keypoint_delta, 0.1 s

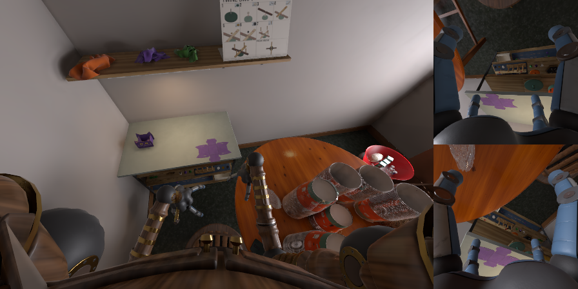R 188 907 354, 0 100 0, -100 0 7, 195, tips 0 -110 179, 109 0 179, 0 109 179, -109 0 179. L -164 907 237, 20 96 18, -72 26 -65, 195, tips 0 110 179, 110 0 179, 0 -110 179, -110 0 179. Base. Camera 1850, 0 81 58, 100 0 0

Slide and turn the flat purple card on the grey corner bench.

R500500501 L500500501499501500499501500 B553515521
